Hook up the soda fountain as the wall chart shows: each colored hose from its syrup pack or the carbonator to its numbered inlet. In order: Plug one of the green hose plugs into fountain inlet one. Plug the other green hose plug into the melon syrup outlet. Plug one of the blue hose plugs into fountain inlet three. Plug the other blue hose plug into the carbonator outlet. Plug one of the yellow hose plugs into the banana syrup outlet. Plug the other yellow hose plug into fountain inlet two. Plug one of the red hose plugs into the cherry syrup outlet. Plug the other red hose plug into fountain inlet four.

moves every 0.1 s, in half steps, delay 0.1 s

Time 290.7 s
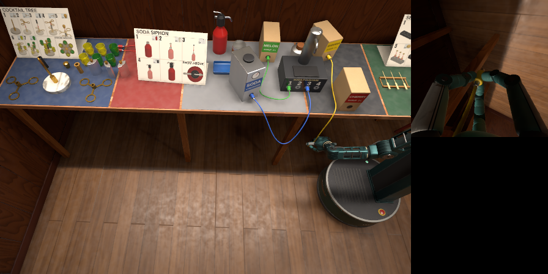C561 R675888449467585541449521416013t500485650i512507650m487507650e745815403

Ri468481471m533479470
Ri468481471m533479470
Ri468481471m533479470
Ri468481471m533479470
Ri468481471m533479470
Ri468481471m533479470
Ri468481471m533479470
Ri468481471m533479470
Ri468481471m533479470
Ri468481471m533479470
Ri468481471m533479470
Ri468481471m533479470
Ri468481471m533479470
Ri468481471m533479470
Ri468481471m533478471
Ri468481471m533478471
Ri468481471m533478471
Ri468481471m533478471
Ri468481471m533478471
Ri468481471m533478471
Ri468481471m532478471
Ri468481471m532478471
Ri468481471m532478471
Ri468481471m532478471
Ri468481471m532478471
R500494493500504503500i468481471m532478471
R501482479496510508500i468481471m532478471
R499474468493518513500i468480471m532478471
R493472465490524520500i468480471m532478471
R487472467488526524500i468480471m532478471
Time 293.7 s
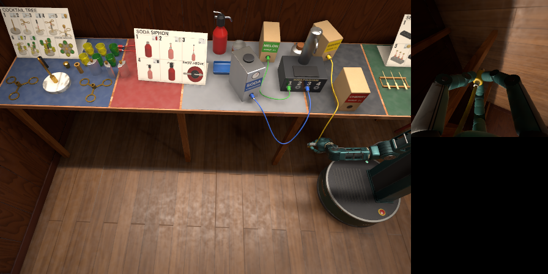C561 R675884444465584542440514421012t500485650i512507650m487507650e746816402

R487474470487528525500i468480471m532478471
R485476471485528524500i468480471m532478471
R485478471487528523500i468480471m532477471
R485476474487528523500i468480471m532477471
R483476475487528525500i468480471m532477471
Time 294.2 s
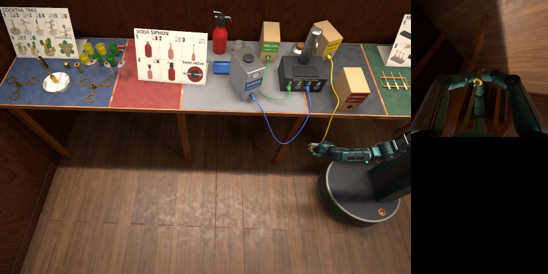C561 R671877436457580543422491439012t500485650i512507650m487507650e746816400

R483476475487528525500i468480471m532477471
R485474474488528524500t499529480i468480471m532477471
R486474475487528523500t499529480i468480471m532477471
R486474475485528524500t499529480i468480471m532477471
R486472475487528525500t499529480i468480471m532477471
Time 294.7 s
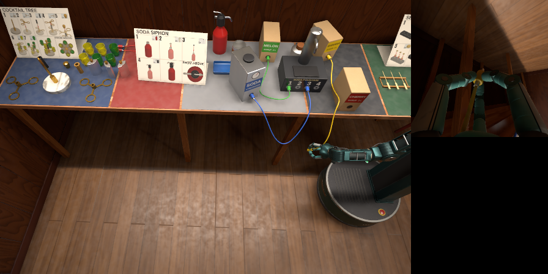C561 R667870430451575545413466463012t500485650i512507650m487507650e745816399

R486472475488528524500t499529480i469480471m532477471
R487472477488528524500t499529480i469480471m532477471
R489470478487526525500t499529480i469480471m532477471
R490468477487526525500t499529480i469481472m532477471
R490468477488528524500t499529480i469481472m532477471
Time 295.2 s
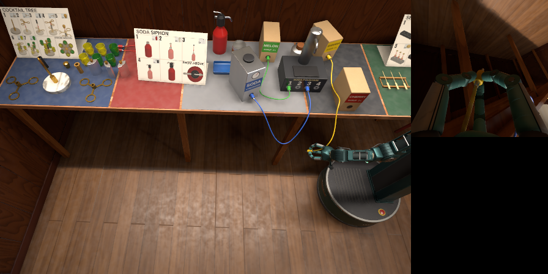C561 R663862424447568550418444490012t500485650i512507650m487507650e745815398

R490466480489528526500t499529480i469481472m532477471
R491464482489526526500t499529480i469481472m532477471
R491462482488526527500t499529480i469481472m532477471
R492462483488526527500i469481472m532477471
R493460485488526527500i469481472m532477471
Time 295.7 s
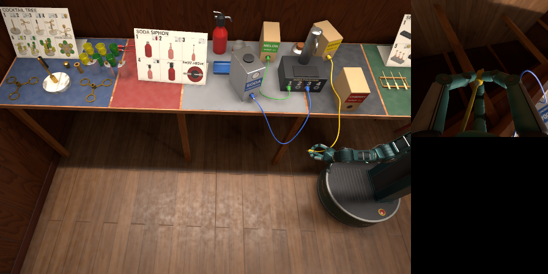C561 R661852418445561557434426516012t500485650i512507650m487507650e745815397

R495458486488526527500i469481472m532477471
R493454488488526527500i469481472m532477471
R494452489489526526500t499530479i469481472m532477471
R496450491489526526500t499530479i469481472m532477471
R497448492489526526500t499530479i469481472m532477471
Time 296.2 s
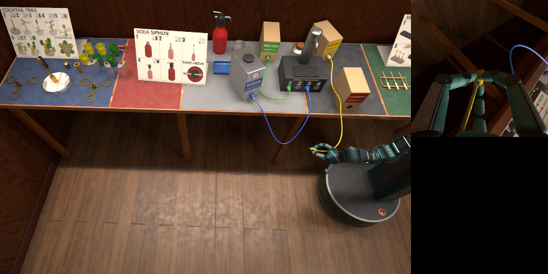C561 R659841415446554564460416537012t500485650i512507650m487507650e745815396

R496446495491528527500t499530479i469481472m532477471
R496444498491528527500t499530479i469481472m532477471
R494442499489526528500t499530479i469481472m532477471
R496438501489526528500t499530479i469481472m532477471
R495436504491526527500t499530479i469481472m532477471
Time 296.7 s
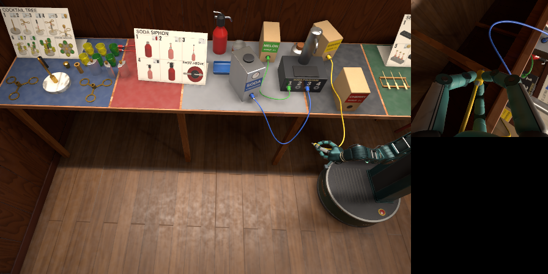C561 R658826415450548572493415552012t500485650i512507650m487507650e742815395

R493434508493526528500t499530479i469481472m532477471
R491432512493526528500t499530479i469481472m532477471
R489430516492526529500t499530479i469481472m532477471
R485426524492526529500t499530479i469481472m532477471
R479422529492526529500t499530479i469481472m532476471
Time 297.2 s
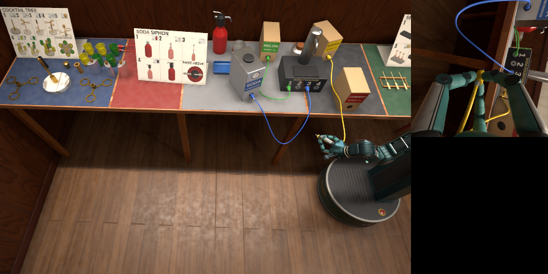C561 R656807418457542580527421556012t500485650i512507650m487507650e736812393

R472420539492526526500t499530479i469481472m531476471
R462420552491528524500t499530479i469481472m531476471
R454428568491530522500t499530479i469481472m531476471
R448442580492532519500t499530479i469481472m531476471
R447458588495534516500t499530479i469481472m531476471
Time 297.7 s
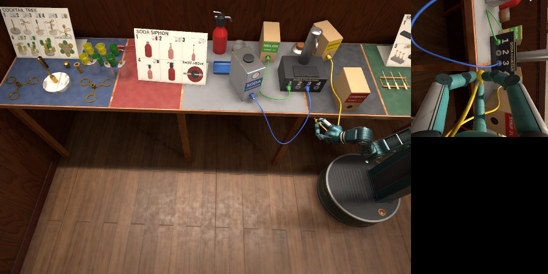C561 R647787432470540586557435550012t500485650i512507650m487507650e719804394

R449476594498534514500t499530479i469481473m531476471
R453496596501534514500t499530479i469481473m531476471
R457510598503536513500t499530479i469481473m531476471
R461522600507534512500t499530479i470481473m531476471
R466530604508530511500t499530479i470481473m531476471
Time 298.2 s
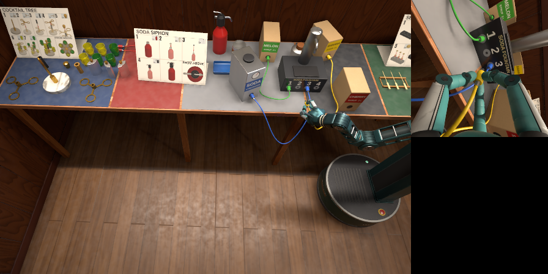C561 R636784458495538592578444527012t500485650i512507650m487507650e706793404

R475534592509522508500t499530479i470481473m531476471
R486530574508514507500t499530479i470481473m531476471
R494522545504506505500t499530479i470481473m531476471
R499512521t499530479i470481473m531476471
R499504506t499530479i470481473m531476471
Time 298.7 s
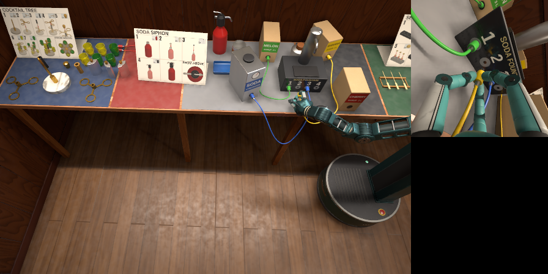C561 R631791477508533594585448511012t500485650i512507650m487507650e702787412

Rt499530479i470481473m531476471
Rt499530479i470481473m531476471
Rt499530479i470481473m531476471
Rt499530479i470481473m531476471
R499500506500500497500t499530478i470481473m531476471
R499500516501500494500t499530478i470481473m531476471
R500500523501500492500t499530479i470481473m531476471
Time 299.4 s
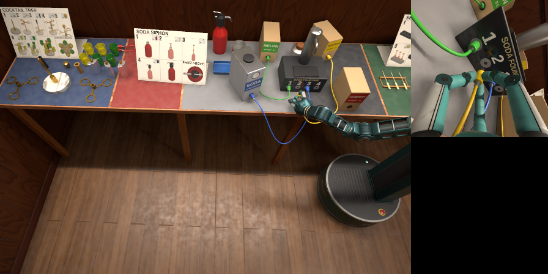C561 R631791477508533594584448512012t500485650i512507650m487507650e702787413

R501502524501500492500t499529480i470481473m531476471
R500500520500500493500t499529480i470481473m531476471
R499500516t499530479i470481473m531476471
R500500510t499530479i470481473m531476471
R502500509t499530479i470481473m531476471
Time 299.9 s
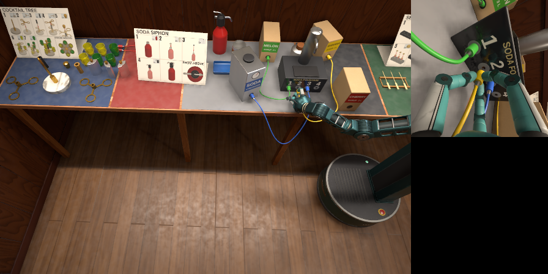C561 R631791483510532594581443511012t500485650i512507650m487507650e700785416

R500500507t499529480i470481473m531476471
R502502506t499529480i470481473m531476471
R502502506t499530479i470481473m531476471
R501500504t499530479i470481473m531476471
R501498504t499529480i470481474m531476471
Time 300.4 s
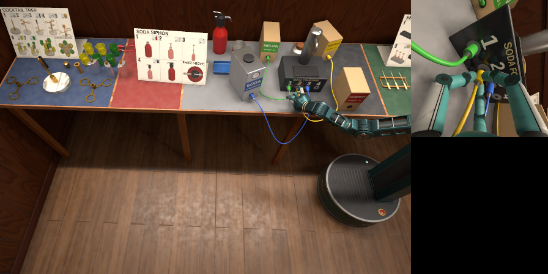C561 R632792485510532594581442511012t500485650i512507650m487507650e701785417

R499500506t499529480i470481474m531476471
R499500506t499530479i470481473m531476470
Rt499530479i470481473m531475471
Rt499530480i470481474m531475471
Rt499529480i470481474m531475471
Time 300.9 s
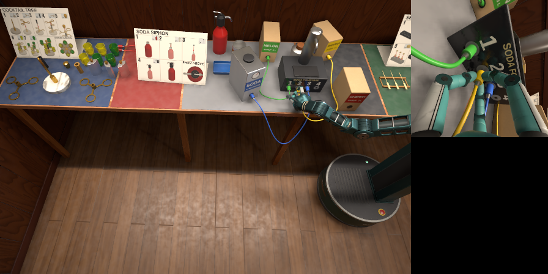C561 R632791486510532594581443511012t500485650i512507650m487507650e700785417

Rt499529480i470481474m531475471
R499502506502500509500t499530479i470481474m531475471
R500502510503500523500t499530479i470481474m531475471
R504502515501498534500t499530479i470481474m531475471
R505504519501498537500t499529480i470481474m531475471
R503506523502500539500t499529480i470481474m531475471
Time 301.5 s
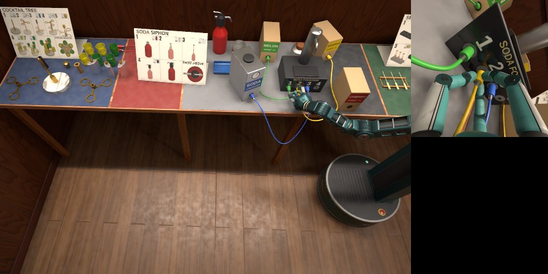C561 R632791486505532595588454511012t500485650i512507650m487507650e704788417

R501506522502500539500t499530479i470481474m531475471
R503506523t499530479i470481474m531475471
R499506526500500493500t499530479i470481474m531475471
R498506527498500471500t499529480i471481474m531475471
R498506527498500464500t500528481i467481470m534480470
